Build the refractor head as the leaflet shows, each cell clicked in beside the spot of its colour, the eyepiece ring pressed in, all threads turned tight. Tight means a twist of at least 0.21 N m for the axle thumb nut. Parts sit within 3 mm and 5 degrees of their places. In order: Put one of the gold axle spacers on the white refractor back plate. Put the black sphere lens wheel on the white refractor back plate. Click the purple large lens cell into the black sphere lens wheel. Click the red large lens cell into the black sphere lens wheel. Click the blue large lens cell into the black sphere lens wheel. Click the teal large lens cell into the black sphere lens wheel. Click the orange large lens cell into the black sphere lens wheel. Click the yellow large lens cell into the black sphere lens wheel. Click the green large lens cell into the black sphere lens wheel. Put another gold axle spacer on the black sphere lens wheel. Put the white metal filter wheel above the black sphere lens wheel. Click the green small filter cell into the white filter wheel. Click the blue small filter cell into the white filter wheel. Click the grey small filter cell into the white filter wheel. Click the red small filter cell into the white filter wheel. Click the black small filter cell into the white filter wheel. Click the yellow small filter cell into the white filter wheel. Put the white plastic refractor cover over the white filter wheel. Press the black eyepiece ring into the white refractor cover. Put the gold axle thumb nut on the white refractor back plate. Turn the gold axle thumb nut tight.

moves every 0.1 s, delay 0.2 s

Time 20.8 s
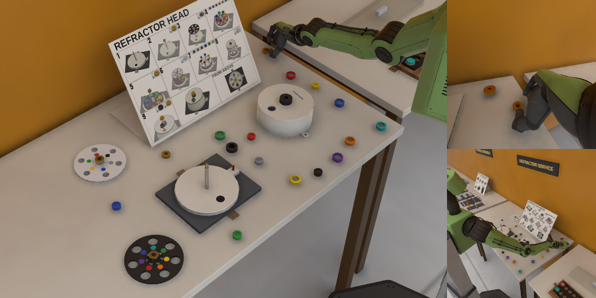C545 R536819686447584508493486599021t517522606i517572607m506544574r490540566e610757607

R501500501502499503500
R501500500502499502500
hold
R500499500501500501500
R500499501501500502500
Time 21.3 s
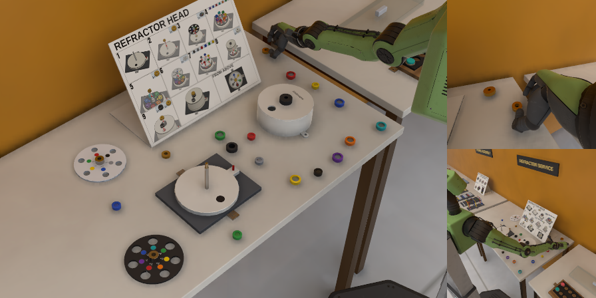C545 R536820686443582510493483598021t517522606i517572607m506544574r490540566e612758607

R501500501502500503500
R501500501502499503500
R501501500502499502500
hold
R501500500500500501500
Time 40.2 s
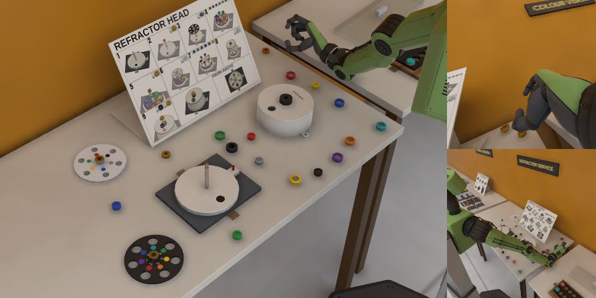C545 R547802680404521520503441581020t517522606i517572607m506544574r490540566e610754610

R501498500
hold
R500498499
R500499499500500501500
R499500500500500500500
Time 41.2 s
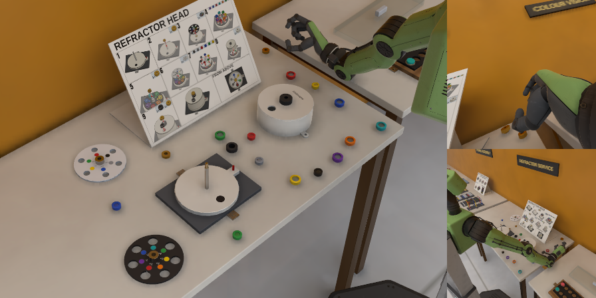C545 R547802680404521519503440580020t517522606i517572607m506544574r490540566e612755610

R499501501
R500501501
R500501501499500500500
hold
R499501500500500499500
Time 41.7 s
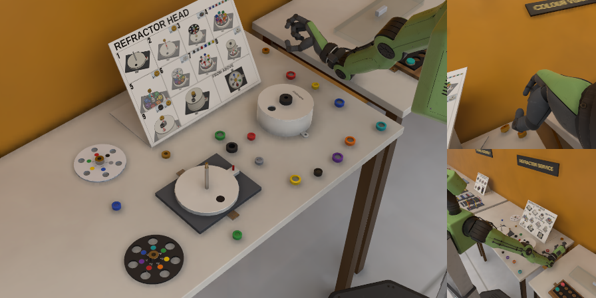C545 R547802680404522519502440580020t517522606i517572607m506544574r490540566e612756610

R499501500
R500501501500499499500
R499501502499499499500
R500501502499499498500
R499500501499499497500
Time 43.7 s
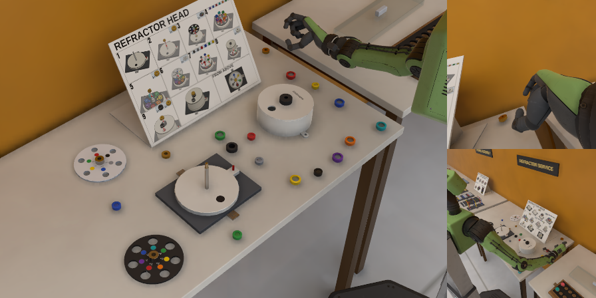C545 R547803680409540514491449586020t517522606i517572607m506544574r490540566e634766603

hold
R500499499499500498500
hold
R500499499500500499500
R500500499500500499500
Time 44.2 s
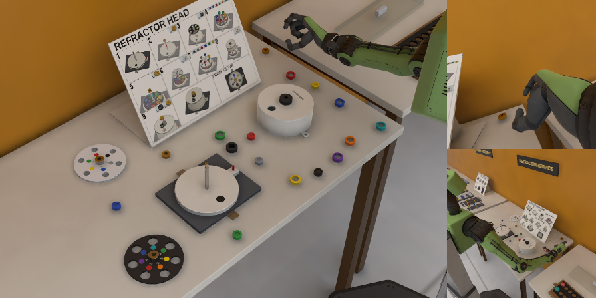C545 R547802679411543514490451587020t517522606i517572607m506544574r490540566e636767602

R500499499499501498500
R500499499499501497500
hold
hold
hold
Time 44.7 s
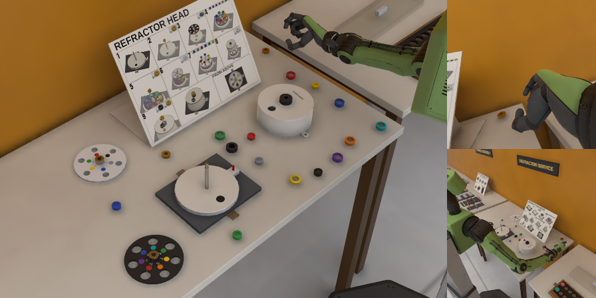C545 R547802679413547514489453587020t517522606i517572607m506544574r490540566e637767602

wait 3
R500500499499500500500
R500499498498501498500
hold
R501499499500500499500
R501500499500500499500
R500500499499501498500
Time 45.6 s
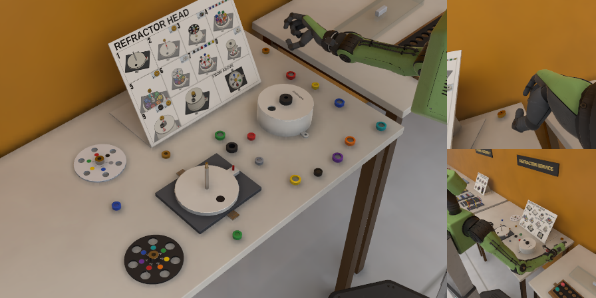C545 R547802679414549514488455588020t517522606i517572607m506544574r490540566e639767601

R500499499499501498500
hold
R500500500500500499500
R500500499499501498500
R500499499499501498500
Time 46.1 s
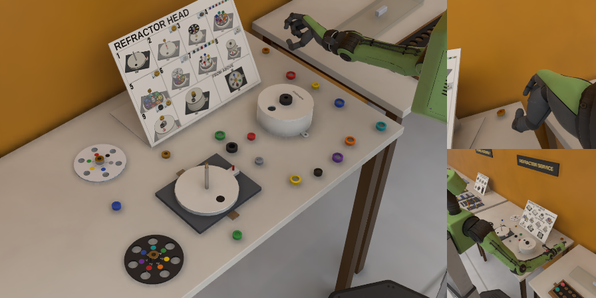C545 R548802678415551514488456589020t517522606i517572607m506544574r490540566e640767601

hold
R500500499500500499500
R500500498499501498500
R500500498499501498500
hold
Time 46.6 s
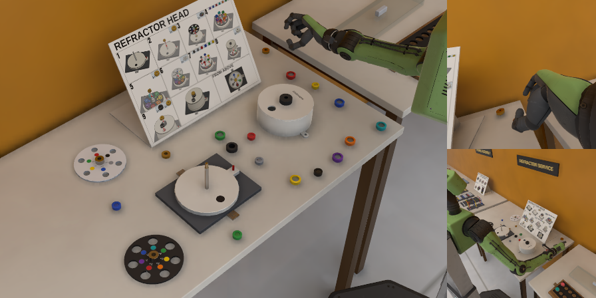C545 R548802678417553514487457589020t517522606i517572607m506544574r490540566e641768601

R500500500500500499500
R500499499499501498500
R500499499499501498500
hold
R500500499499500499500
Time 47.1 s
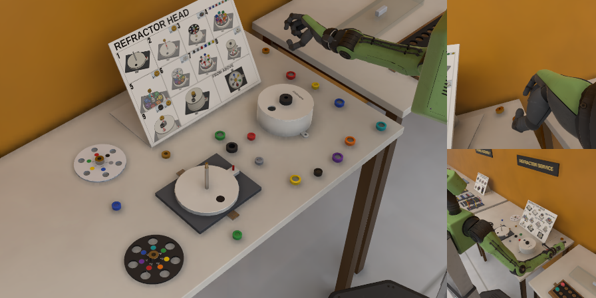C545 R548802678418556514487459590020t517522606i517572607m506544574r490540566e641768601

R500500499499501498500
R500499499
R500499499500500499500
R500500499499500499500
R500500499499501498500
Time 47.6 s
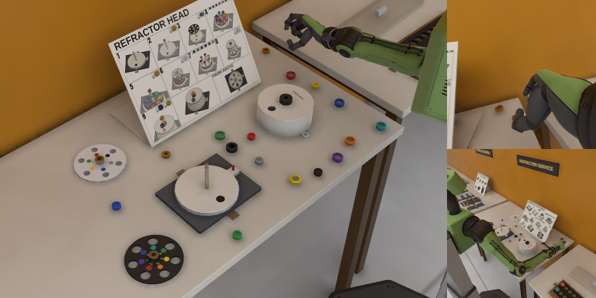C545 R548802677420558514487460591020t517522606i517572607m506544574r490540566e642768601

R500500499499501498500
hold
R500500499500500499500
R500500498499501498500
R500500498499501498500
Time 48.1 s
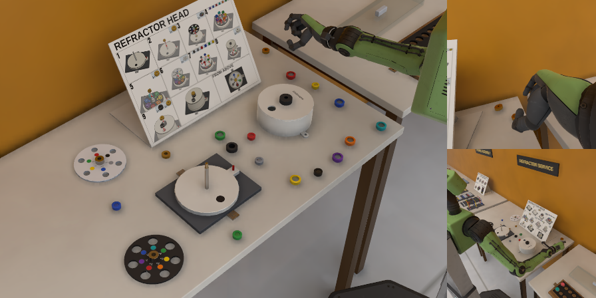C545 R548802677422561514487462592020t517522606i517572607m506544574r490540566e642768600

hold
R499499499500500499500
R499499499499501498500
R500500499499501498500
hold
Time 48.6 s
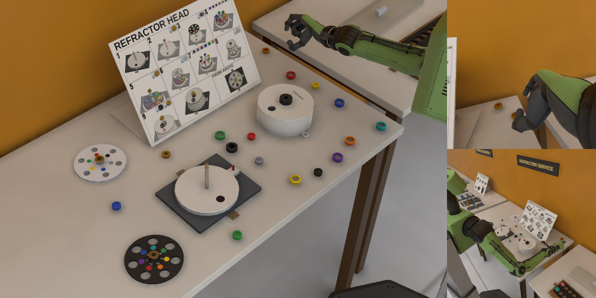C545 R548802676424563514487463592020t517522606i517572607m506544574r490540566e643768600

R500500499500500499500
R500500499499501498500
R500500499499501498500
hold
R500500499500500499500
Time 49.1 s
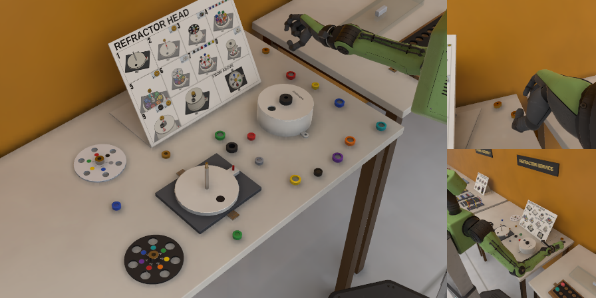C545 R548802676426565514487465593020t517522606i517572607m506544574r490540566e643768600

R500500499499501498500
R499500499499501498500
hold
R500500499500500499500
R500500499499501498500
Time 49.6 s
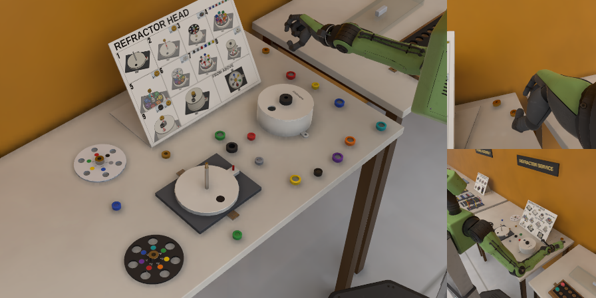C545 R548802676428568514487466593020t517522606i517572607m506544574r490540566e642768600

R500500499
hold
hold
hold
hold
hold
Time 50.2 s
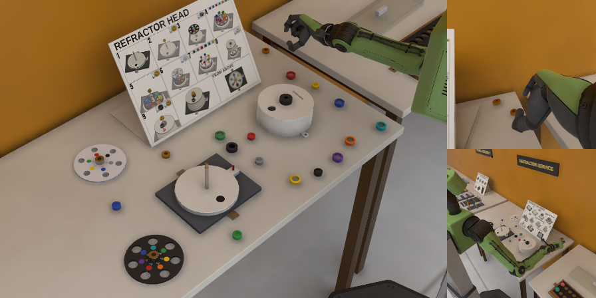C545 R548803675429569514487468594020t517522606i517572607m506544574r490540566e642768600

hold
R500500499500500499500
R499500499499501498500
R499500499499501498500
hold
R500499499500500499500
R499499499499501498500
R499500499499501498500
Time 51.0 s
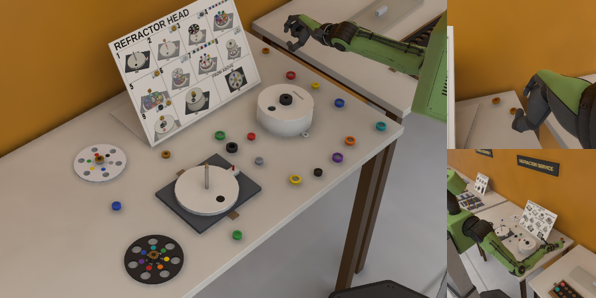C545 R548803675431571514487469594020t517522606i517572607m506544574r490540566e642768600

hold
R500500499499501499500
R500500499499501498500
R499500499499501498500
hold
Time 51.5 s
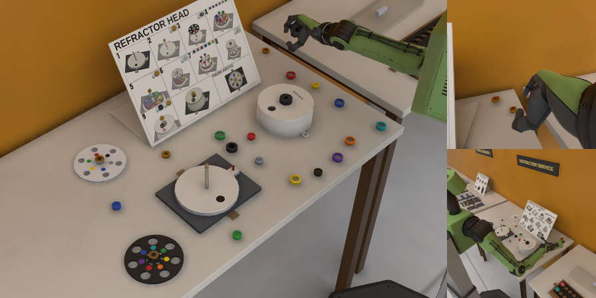C545 R548803674434573514488471595020t517522606i517572607m506544574r490540566e641768600

R499500499500500499500
R500500499499500498500
R500500499499501498500
hold
R499500499500500499500
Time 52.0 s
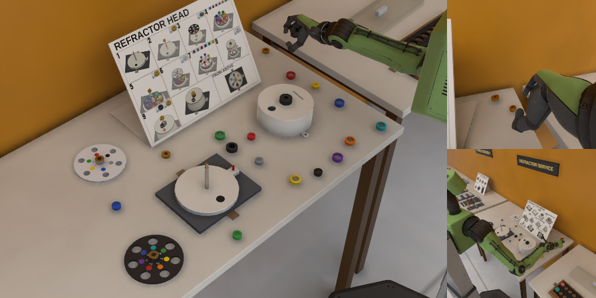C545 R548803674436575514488472595020t517522606i517572607m506544574r490540566e641769599

R499500499499501498500
R499500499499501498500
hold
R500500500500500499500
R500500499499501498500
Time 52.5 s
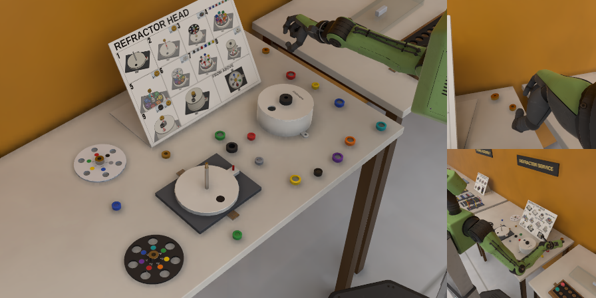C545 R547803674438578513488474596020t517522606i517572607m506544574r490540566e639769599

R499500499499501498500
hold
R500500500499500499500
R500500499499501498500
R499500499499501498500
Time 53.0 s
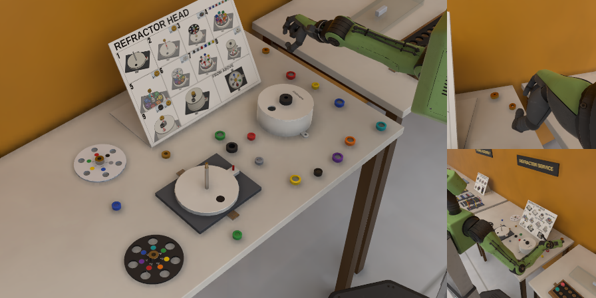C545 R547803674440579513488476596020t517522606i517572607m506544574r490540566e639769599

hold
R499500500500500499500
R499500499499500498500
R499500499499501498500
hold
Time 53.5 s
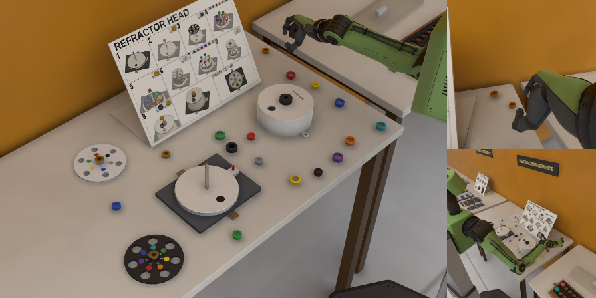C545 R547803673443581512489477597020t517522606i517572607m506544574r490540566e638768600

R500500499499500499500
R499501499499501497500
hold
hold
R500500499499500499500
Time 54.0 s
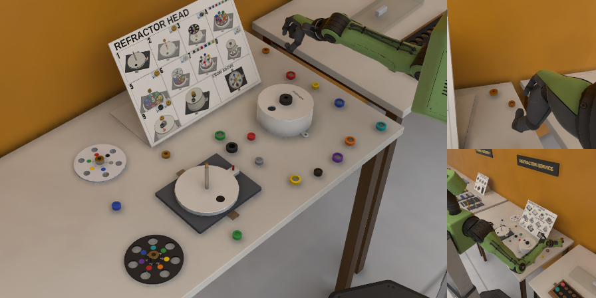C545 R547804673446583511489480597020t517522606i517572607m506544574r490540566e636768600

R499500499499501498500
R499499499499501498500
hold
R499500500499500499500
R499500500499501498500
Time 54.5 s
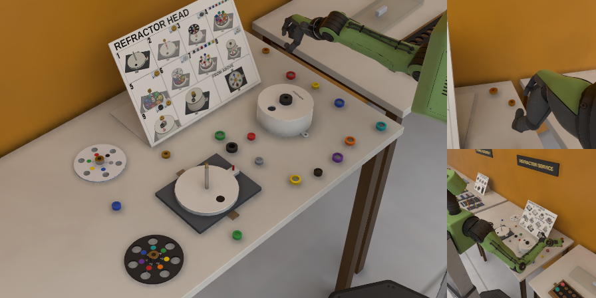C545 R547804673448585510489481598020t517522606i517572607m506544574r490540566e635768600

R499500499498501497500
R499501499498501497500
R499500499499500498500
hold
R500500500500500499500
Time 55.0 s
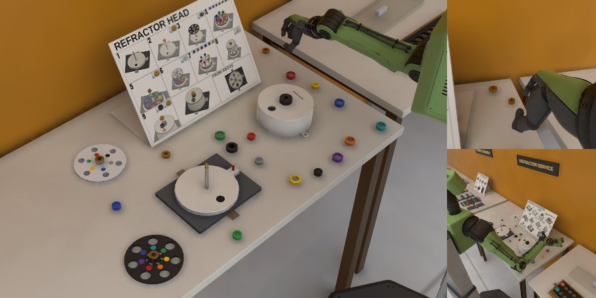C545 R546804672452587509490485598020t517522606i517572607m506544574r490540566e633768600

hold
hold
hold
hold
R499500499499501498500
R498500499498501497500
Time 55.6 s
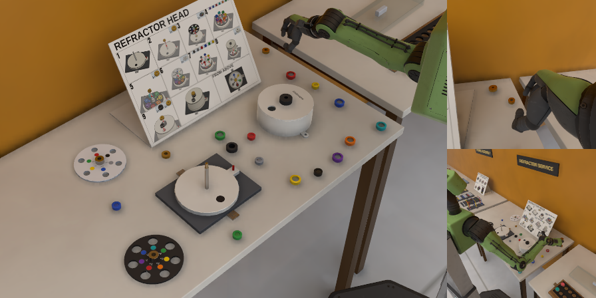C545 R546804672453588509490485598020t517522606i517572607m506544574r490540566e632768600

R498500499498501497500
hold
R499499500499500499500
R499500500499500498500
R499500500499500497500
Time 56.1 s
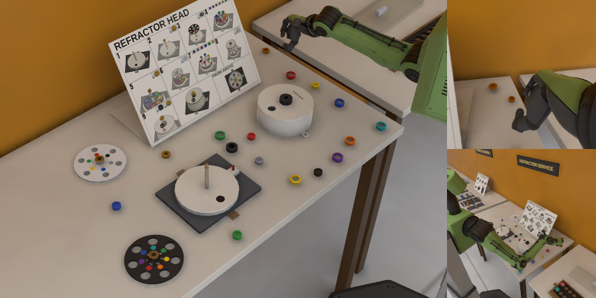C545 R546804672456590507490488599020t517522606i517572607m506544574r490540566e630767600

R499500499498501497500
R498500499498501497500
hold
R500500500499500499500
R500500500499501499500
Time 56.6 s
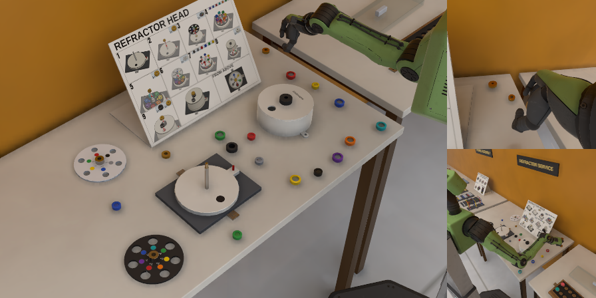C545 R545804672461592504490491599020t517522606i517572607m506544574r490540566e627767601

R499500500498501498500
R499500500498500497500
R499500500498500497500
R499499500498500498500
R500500499499500499500
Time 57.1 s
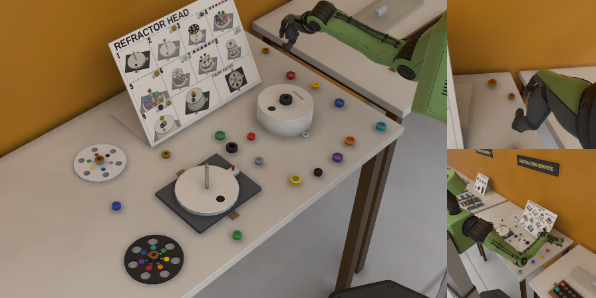C545 R545805672464593502491494599020t517522606i517572607m506544574r490540566e625766601

R500500499499500499500
R499500500498500498500
R498500500498500497500
R498500500497501497500
R499500500497501497500
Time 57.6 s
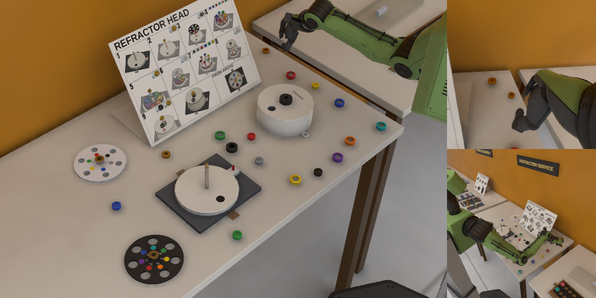C545 R545805671467595500491497600020t517522606i517572607m506544574r490540566e623765602

R499499500498500497500
R499499500498500498500
hold
R500500500499500499500
R500500500499500498500
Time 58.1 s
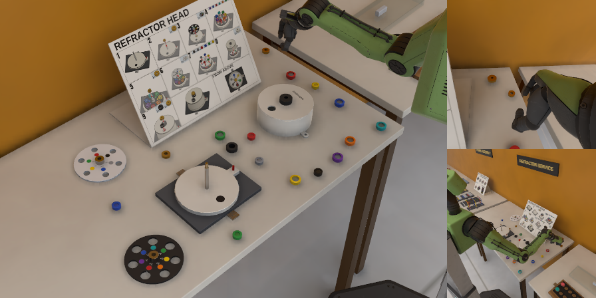C545 R544805671472596496493502600020t517522606i517572607m506544574r490540566e619763603

R499500500498500497500
R499500500497500497500
R499500500497501497500
R499500500497501497500
R499500500497500497500
